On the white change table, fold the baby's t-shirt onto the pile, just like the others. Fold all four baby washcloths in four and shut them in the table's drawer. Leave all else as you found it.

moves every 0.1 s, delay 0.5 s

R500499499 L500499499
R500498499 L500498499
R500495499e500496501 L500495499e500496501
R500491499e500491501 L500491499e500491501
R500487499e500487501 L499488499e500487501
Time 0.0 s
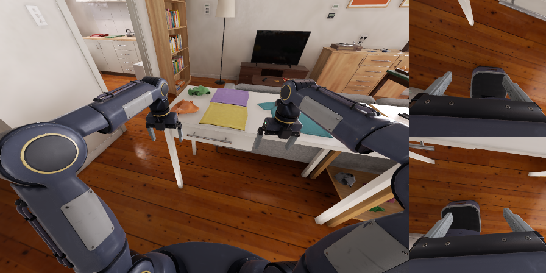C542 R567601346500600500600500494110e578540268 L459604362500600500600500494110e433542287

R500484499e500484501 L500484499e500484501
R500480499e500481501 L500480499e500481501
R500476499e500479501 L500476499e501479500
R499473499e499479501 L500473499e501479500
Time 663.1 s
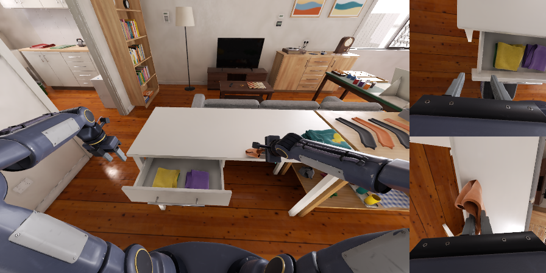C542 R573626366504582558505442581010e593547264 L404620347509599510599491494056e417542267

R489486494490510503500
R486487494491510503500
R484489493491510503500
R483490493491511504500
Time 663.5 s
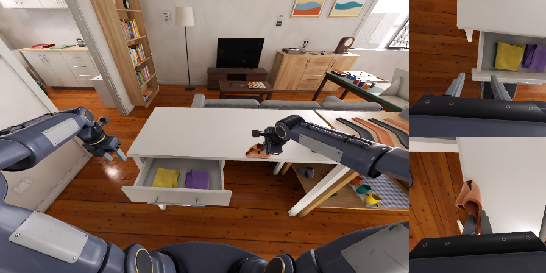C542 R570620365502592538510462592010e594549269 L404620347509599510599491494056e417542267

R482491492491511504500
R482494492491510504500
R481496493492511503500
R482498494494513502500
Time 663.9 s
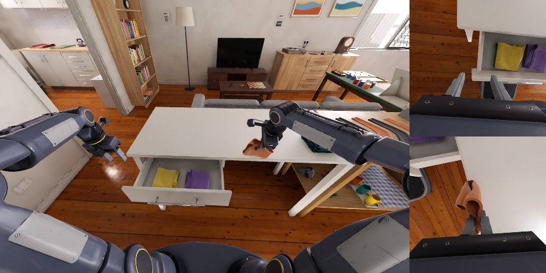C542 R564615362503597525526475593010e593549275 L404620347509599510599491494056e417542267

R482499494497514502500
R481500493498515502500
R481500493497514502500
R480500494497514502500
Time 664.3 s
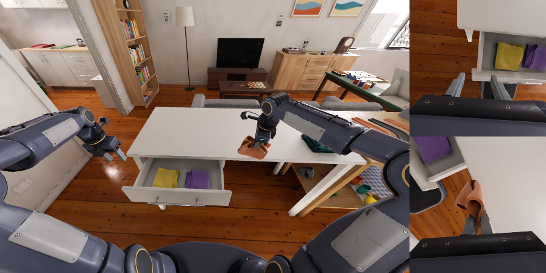C542 R556612360501599514540486591010e590551281 L404620347509599510599491494056e417542267

R479499494498514501500e493502509
R479499493498514501500
R479500493498514501500
R478500493498515502500
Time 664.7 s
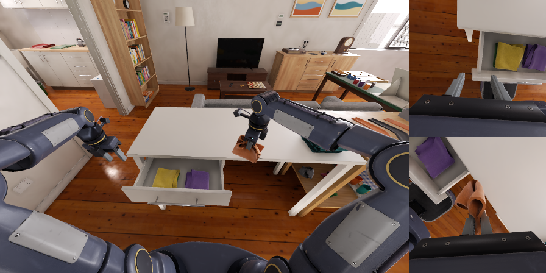C542 R547612357501600509560492580010e586550284 L404620347509599510599491494056e417542267

R478500494497515502500
R479499494497514502500
R479499495498514501500
R479500495498515501500
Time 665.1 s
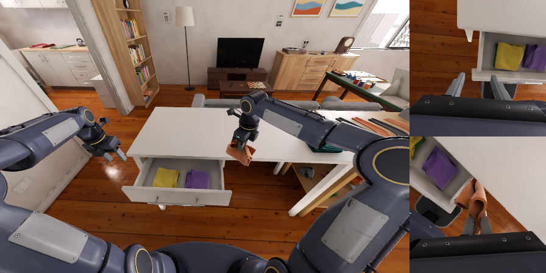C542 R539612355502600506574495567010e583550287 L404620347509599510599491494056e417542267

R480501495498514501500
R481500496499514501500
R482501497500514501500
R482505497500514501500
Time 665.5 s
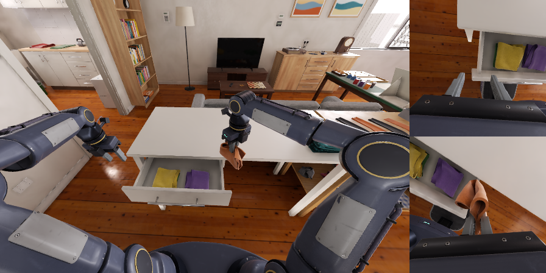C542 R529612353501600502586498550010e578550291 L404620347509599510599491494056e417542267

R481508497500515501500
R482510497500515501500
R483512497500514500500
R484513498500514500500
